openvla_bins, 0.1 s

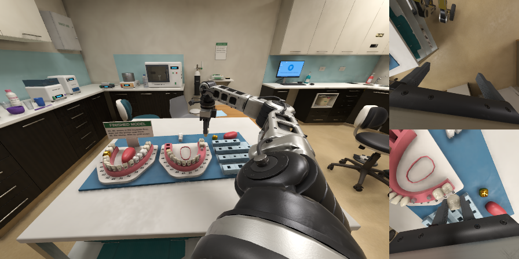R 59 2 668, 0 88 47, 27 -45 85, 28. L -444 119 -125, 0 88 47, -53 40 -75, 110. Base. Head -58 28. Camera 1287, 0 -88 -47

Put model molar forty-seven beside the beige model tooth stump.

107 131 121 128 156 142 1 128 128 128 128 128 128 255 128 128 128 128 128
